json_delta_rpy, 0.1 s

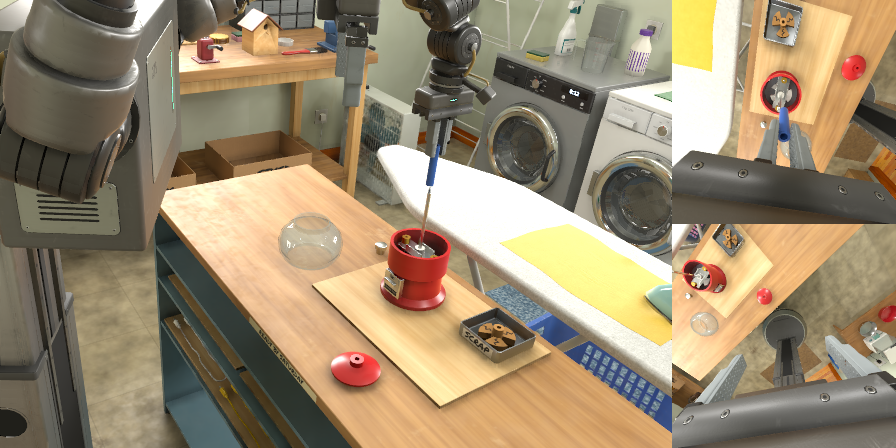R 379 -78 579, 0 0 -100, 0 -100 0, 110. L 603 259 353, 0 0 -100, -87 -50 0, 15. Base. Camera 283 -896 828, 11 87 -49, 99 -7 8

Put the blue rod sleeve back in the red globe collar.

{"left": {"position": {"x": 1.5, "y": 2.2, "z": -2.1}, "grip": 0.11}}
